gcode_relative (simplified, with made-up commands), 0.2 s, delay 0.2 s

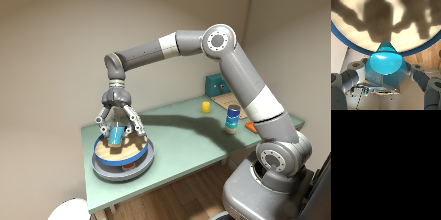R 552 294 179, -40 43 -81, -73 -68 0, 47, tips 0 -38 176, 30 100 174, 0 33 178, -30 100 173. Base. Camera 3 535 614, 63 -58 -52, -70 -71 -5

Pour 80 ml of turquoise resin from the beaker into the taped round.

G91 G1 X0.7 Y0.5 Z-1.8 A1.8 B1.6 C0.0 S32.4
